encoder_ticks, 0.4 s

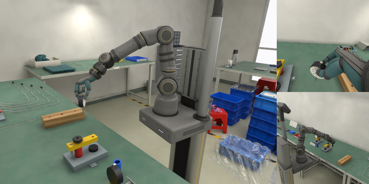R joints 38 2 16 119 49 24 -22, 505 -84 1006, 25 43 -87, 87 -49 0, 7, tips 13 26 104, 13 54 105, 6 38 53. Torso joints 511. Base. Camera 744 762 1324, -52 -79 -32, -84 54 3
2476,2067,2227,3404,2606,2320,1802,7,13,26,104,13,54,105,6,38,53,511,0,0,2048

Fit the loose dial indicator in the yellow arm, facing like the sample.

2426,2109,2275,3350,2640,2428,1662,0,15,40,99,15,39,100,6,38,53,511,0,0,2048
